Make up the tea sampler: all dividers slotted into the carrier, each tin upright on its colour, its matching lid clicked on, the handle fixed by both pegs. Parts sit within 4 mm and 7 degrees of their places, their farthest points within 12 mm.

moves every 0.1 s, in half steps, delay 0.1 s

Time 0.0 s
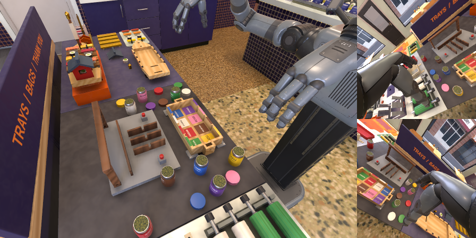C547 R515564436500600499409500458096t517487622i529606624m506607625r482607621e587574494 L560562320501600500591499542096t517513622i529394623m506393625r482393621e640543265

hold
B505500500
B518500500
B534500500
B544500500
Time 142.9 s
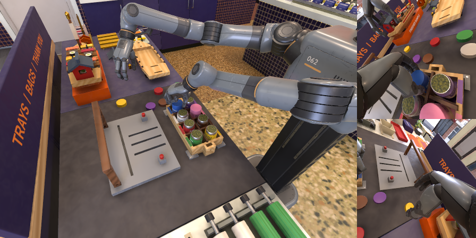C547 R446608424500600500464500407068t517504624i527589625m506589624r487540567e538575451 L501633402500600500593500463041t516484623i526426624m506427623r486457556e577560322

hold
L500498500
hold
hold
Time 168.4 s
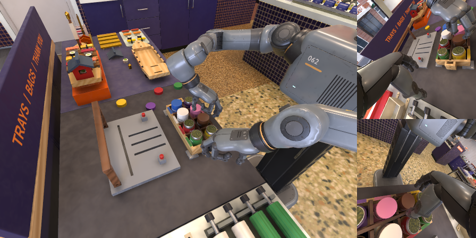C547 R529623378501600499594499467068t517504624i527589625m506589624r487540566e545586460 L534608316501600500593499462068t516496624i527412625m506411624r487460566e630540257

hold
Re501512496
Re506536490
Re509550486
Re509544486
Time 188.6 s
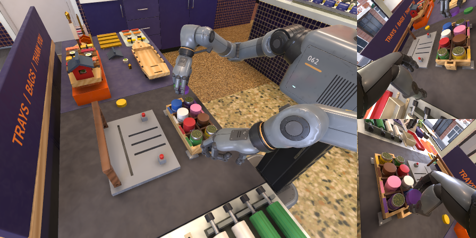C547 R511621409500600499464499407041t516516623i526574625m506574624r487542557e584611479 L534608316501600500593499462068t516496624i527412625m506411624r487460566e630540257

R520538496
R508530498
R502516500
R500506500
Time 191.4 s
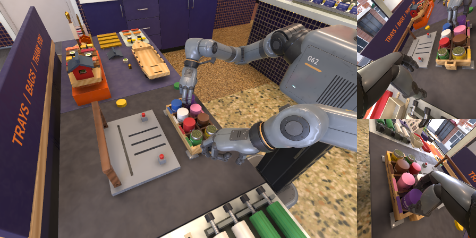C547 R515632408500600496467496406041t517516623i526574625m506573624r486543556e590614479 L534608317501600500593499462068t516496624i527412625m506411624r487460566e630540257

R500506498t505544485i498478494m500479492
R500516498t504537489i499482495m500482494
R500518498t503529493i499486497m500486496
R500516498t503522496i499490498m500489497r500501499
R500508500t502515498i499493499m500492498
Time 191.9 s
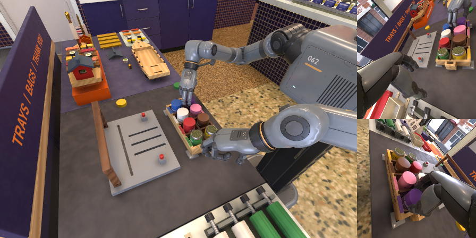C547 R515635407500600496467496406042t517515623i526574625m506574624r486543556e591615479 L534608317501600500593499462068t516496624i527412625m506411624r487460566e630540257

Rt502512499i499494499m500494499
Rt501511499i500495499m500495499r500499501
Rt501510499i500496499m500496499
Rt501509500i500497500
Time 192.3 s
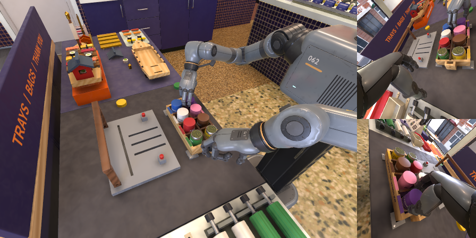C547 R515635407500600496467496406044t517514624i526574624m506574624r486543556e591615479 L535608316501600500593499462068t516496624i527412625m506411624r487460566e630540257

Rt501508500m500497500r500500501
R500506500t500506500i500498500m500497500r500500501
R500504500t500502500i500499500m500499500
R500502500t500500499i500500499m500500499r500500499
Rt500499500i500501500m500501500r500500499
R500498500t500498500i500502500m500502500
R500480502t500498500i500503500m500503500
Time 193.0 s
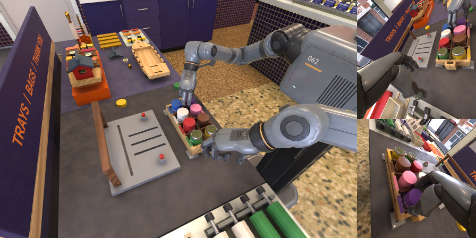C547 R515634407501600496467496406048t517511624i526576625m506576624r486543556e591615479 L534608317501600500593499462068t516496624i527412625m506411624r487460566e630540257

R496460501t500495500i501507500m500508500r500499502
R474458504t500491500i501512500m500512500r500499505
R449466509500502500500t500491500i501513500m500513500r500497506
R435480510500512500500t500494500r500498507
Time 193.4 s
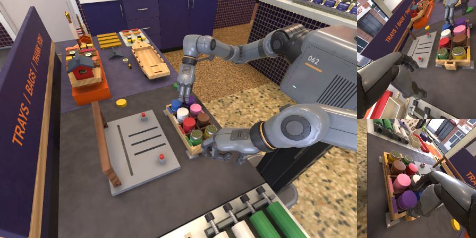C547 R509627408500600496466496406067t517504624i527587625m506587625r487541560e584612478 L535608316501600500593500462068t516496624i527412625m506411624r487460566e630540257

R433494511500524500500t500498500r500499505
R429500512500532500500r500500504
R423504513502538500500
R411510514502538502500e460498476
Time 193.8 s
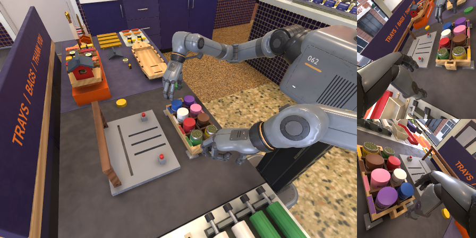C547 R491627411501600497443498418073t517502624i528591625m506591624r487540566e576610476 L535608317501600500593499462068t516496624i527412625m506411624r487460566e630540257

R401514516500538502500
R397516517500538500500
R395518517502538502500
R393518518502538502500
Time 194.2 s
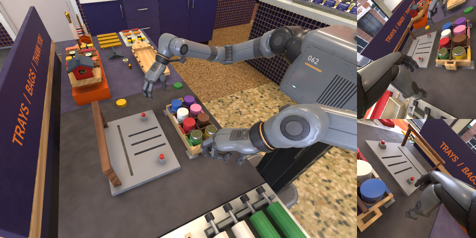C547 R468630415500600498422499437073t517502624i528591625m506591624r487540566e565609468 L534608317501600500593499462068t516496624i527412625m506411624r487460566e630540257

R395518517500538502500
R399518514500538502500
R405520513502538502500
R415522513502538502500
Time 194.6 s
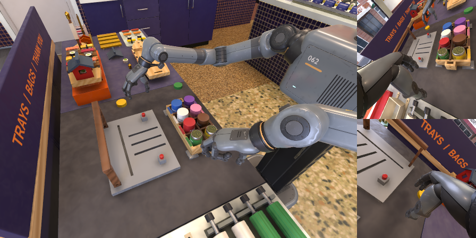C547 R446634418500600499408500461073t517502624i528591625m506591624r487540566e553605457 L534608317501600500593499462068t516496624i527412625m506411624r487460566e630540257

R425522511502536502500
R428526510502528502500
R434530508500520502500
R450534507
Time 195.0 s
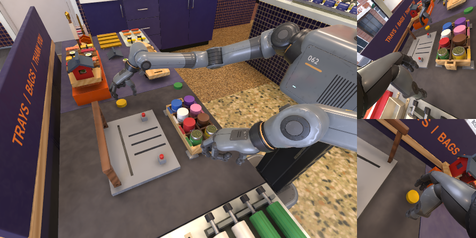C547 R433639420501600499402500478073t517502624i528591625m506591624r487540566e543600444 L534608316501600500593499462068t516496624i527412625m506411624r487460566e630540257

R468534505
R482524502
R490512500
hold
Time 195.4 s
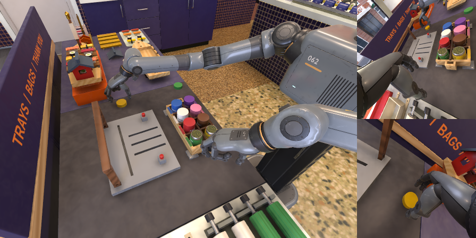C547 R427644421500600500402500479073t517502624i528591625m506591624r487540566e540597438 L534608317501600500593499462068t516496624i527412625m506411624r487460566e630540257

R500502498
hold
hold
hold
hold
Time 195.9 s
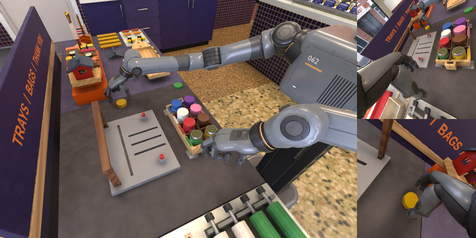C547 R427644421499600500402499479073t517502624i528591625m506591624r487540566e540597437 L534608317501600500593499462068t516496624i527412625m506411624r487460566e630540257

Re500504492
Re500508482
hold
hold
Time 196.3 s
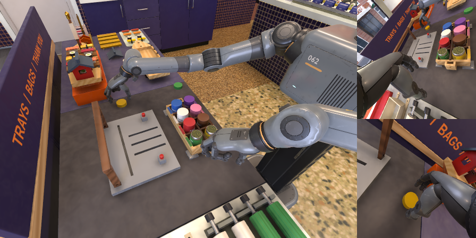C547 R427644421499600499402499479073t517502624i528591625m506591624r487540566e540598435 L534608316501600500593499462068t516496624i527412625m506411624r487460566e630540257

R500500502
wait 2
R500512500i500498500m500499500
R500526500502500500500t500504500i499494500m500495500
R500532500
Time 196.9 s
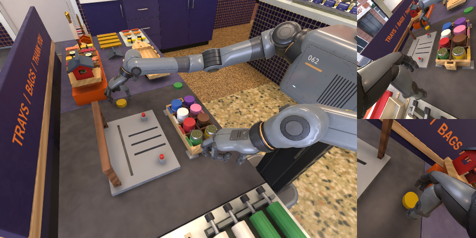C547 R427646421499600500402499479072t517502624i528590625m506591624r487540566e540599434 L534608317501600500593499462068t516496624i527412625m506411624r487460566e630540257

R500526500t500504500i499494500m500495500
R500516500t500504500i499494500m500495500
Rt500504500m500495500
Rt500504500i499495500m500495500
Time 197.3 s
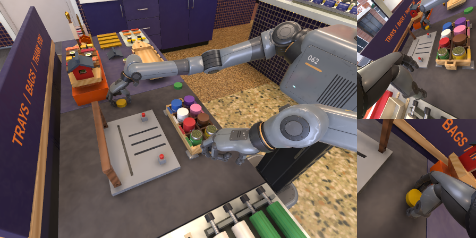C547 R427651421499600500402500479060t517507624i527582625m506585624r487540566e540599433 L534608317501600500593499462068t516496624i527412625m506411624r487460566e630540257

Rt500504500i500495500m500495500
Rt500504500i500495500m500495500
Rt500504500i500495500m500495500
Rt500504500i500495500m500495500
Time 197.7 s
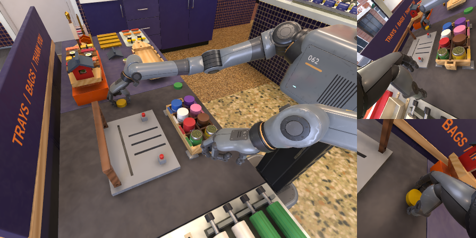C547 R427651421499600500402500479050t517511624i526578625m506578624r487540566e540599433 L534608316501600500593499462068t516496624i527412625m506411624r487460566e630540257

Rt500504500i500495500m500495500
Rt499500500i500501500m500495500
Rt500508499i500496499m500497499
R500498502t502526495i499488498m500490497r500501498
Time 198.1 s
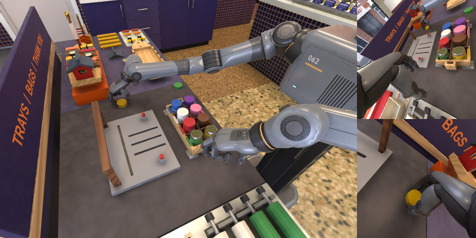C547 R427651421499600500402500479046t517512624i526575625m506574625r487540566e540599433 L535608316501600500593499462068t516496624i527412625m506411624r487460566e630540257

R500486502t504542488i498480495m500483494r500500497
R500470500t504545485i498478494m500480492
R500464498t504545484i498475493m500477491r500500497
R500466498r500500497
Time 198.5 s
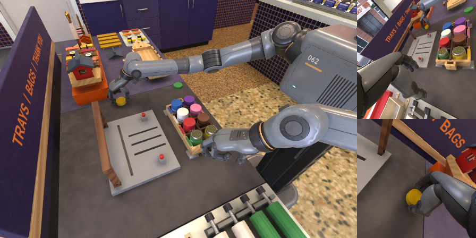C547 R427645421500600501402500479042t516516623i526574624m506574624r487540562e540599435 L534608317501600500593499462068t516496624i527412625m506411624r487460566e630540257

R500480500
R500494500t506544484r500500497
hold
hold
Rr500501498
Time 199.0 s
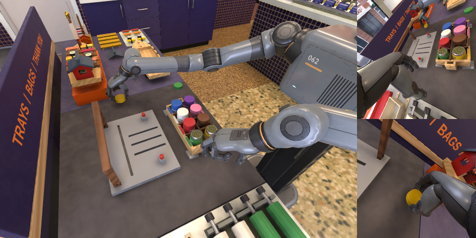C547 R427643421500600500402500479042t516516623i526574624m506574624r487541559e540598435 L534608317501600500593499462068t516496624i527412625m506411624r487460566e630540257

hold
hold
R500498498t506544484r500501499
hold
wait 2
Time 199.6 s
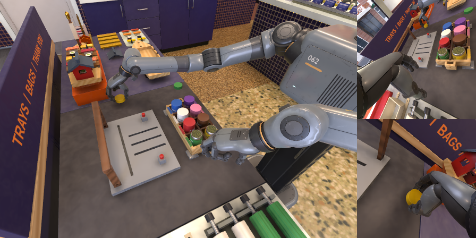C547 R427643421500600501402500479042t516516623i526574624m506574624r487542557e540598435 L534608316501600500593499462068t516496624i527412625m506411624r487460566e630540257

B496500500
B485500500
B472500500
R509492504 B468500500
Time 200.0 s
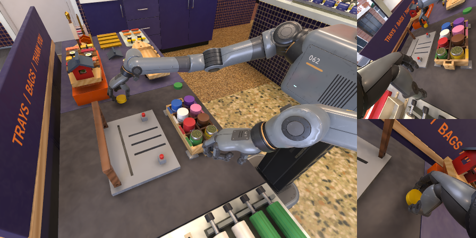C547 R434644424500600501402500479042t516516623i526574624m506574624r487542557e545598437 L541609319501600500593499462068t516496624i527412625m506411624r487460566e635540260

B475500500
hold
hold
hold
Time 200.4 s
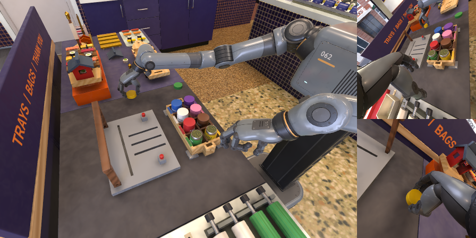C547 R439642427499600500402499479042t516516623i526574624m506574624r487542557e551598441 L547607322500600500593500462068t516496624i527412625m506411624r487460566e641540262

hold
hold
hold
hold
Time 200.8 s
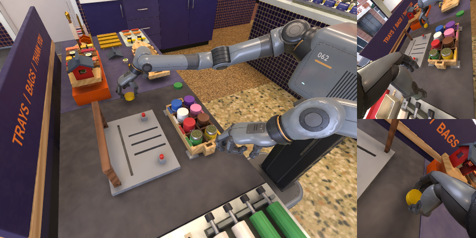C547 R439642426499600500402499479042t516516623i526574624m506574624r487542557e551598440 L546607322500600500593500462068t516496624i527412625m506411624r487460566e641540262

hold
hold
Rt507544484r500501499
R506488499
